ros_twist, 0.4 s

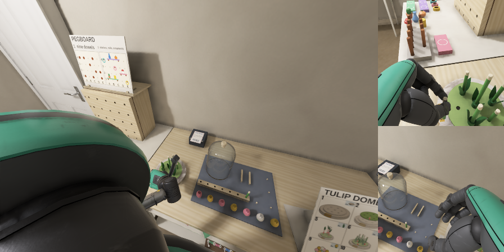R 420 -161 480, -18 38 -91, 91 42 -1, 30, tips 15 24 125, 21 69 126, 4 70 125, -12 70 122, -28 72 109. L 241 389 131, 52 27 -81, 46 -89 0, 0, tips 15 -38 123, 16 -55 125, 7 -45 63, -10 -43 56, -22 -42 51. Base. Head 42 38. Camera 65 57 716, 58 53 -62, 67 -74 0

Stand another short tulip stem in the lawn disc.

right_twist: {linear: {x: 0.000, y: 0.000, z: 0.000}, angular: {x: 0.00, y: 0.00, z: 0.00}}
right_gripper: {position: 0.030}
right_thumb: {thumb_x: 0.000, thumb_y: 0.000, thumb_z: 0.000}
right_index: {index_x: 0.000, index_y: 0.000, index_z: 0.000}
right_middle: {middle_x: 0.000, middle_y: 0.000, middle_z: 0.000}
right_ring: {ring_x: 0.000, ring_y: 0.000, ring_z: 0.000}
right_little: {little_x: 0.000, little_y: 0.000, little_z: 0.000}
left_twist: {linear: {x: 0.067, y: 0.054, z: -0.034}, angular: {x: 0.00, y: 0.00, z: 0.04}}
left_gripper: {position: 0.000}
left_thumb: {thumb_x: 0.000, thumb_y: 0.000, thumb_z: 0.000}
left_index: {index_x: 0.000, index_y: 0.000, index_z: 0.000}
left_middle: {middle_x: 0.000, middle_y: 0.000, middle_z: 0.000}
left_ring: {ring_x: 0.000, ring_y: 0.000, ring_z: 0.000}
left_little: {little_x: 0.000, little_y: 0.000, little_z: 0.000}
cmd_vel: {linear: {x: 0.000, y: 0.000}, angular: {z: 0.000}}
head: {pan: 0.00, tilt: 0.00}
